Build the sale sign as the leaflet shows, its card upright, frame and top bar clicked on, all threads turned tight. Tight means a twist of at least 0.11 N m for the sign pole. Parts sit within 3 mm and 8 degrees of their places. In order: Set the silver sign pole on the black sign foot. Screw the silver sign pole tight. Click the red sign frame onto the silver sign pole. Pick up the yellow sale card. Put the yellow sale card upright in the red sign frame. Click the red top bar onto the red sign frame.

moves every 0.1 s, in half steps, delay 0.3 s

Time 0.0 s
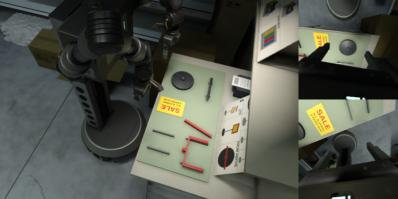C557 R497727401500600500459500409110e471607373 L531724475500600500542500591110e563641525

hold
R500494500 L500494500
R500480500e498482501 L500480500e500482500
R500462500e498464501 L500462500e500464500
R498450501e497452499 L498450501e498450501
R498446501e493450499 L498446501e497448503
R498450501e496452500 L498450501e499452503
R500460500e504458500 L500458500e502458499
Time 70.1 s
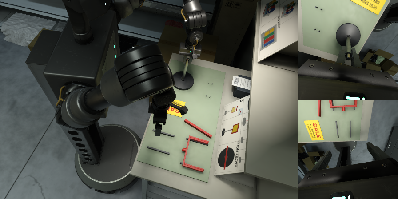C557 R514712361500600500489500401110e497592326 L558742469500600500402500519017e536642518

L500498500500616500500
L500498500500612500500
L500498500500574500500
L500498500500532500500
hold
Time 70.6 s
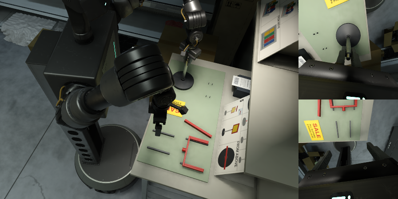C557 R514712361500600500489500401110e497592326 L558742469500600500441500580017e536640517

hold
L500498500500500500510
L500498500500500500509
hold
hold
L498498501500492500500
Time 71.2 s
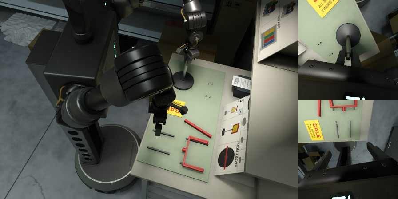C557 R514712361500600500489500401110e497592326 L558742469500600500461500592017e536639516

L498500501500458500500
L500500500500420500500
L500500500500396500500e501506502
L500500500500390500500
L497500499500390500500
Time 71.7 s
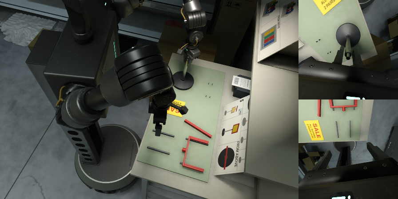C557 R514712361500600500489500401110e497592326 L558741469500600500445500584026e536640517

L497500499500390500500
L500500500500390500500
L501500502500390500500e500508504
L500500500500390500500
L499500498500392500500
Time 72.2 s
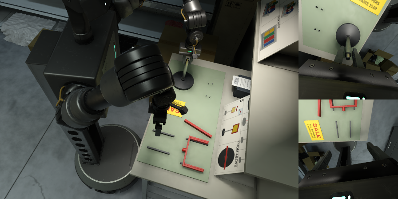C557 R514712361500600500489500401110e497592326 L558741469500600500400500505026e536642518

L499500498500390500500
L500500500500392500500e501506502
L500500500500390500500
L500500500500390500500
L498500501500390500500
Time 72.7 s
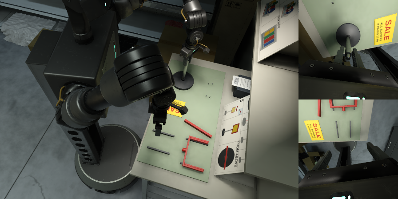C557 R514712361500600500489500401110e497592326 L558741469500600500437500422026e536645519

L500498500500398500500
L500500500500434500500e500500500
L500500500500472500500
hold
L499498498500500500474
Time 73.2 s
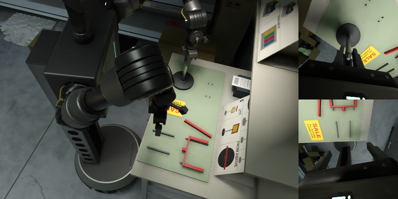C557 R514712361500600500489500401110e497592326 L558741469500600500522500403026e536648520

L500500500
hold
hold
L500500500500508500500
L500500500500542500500
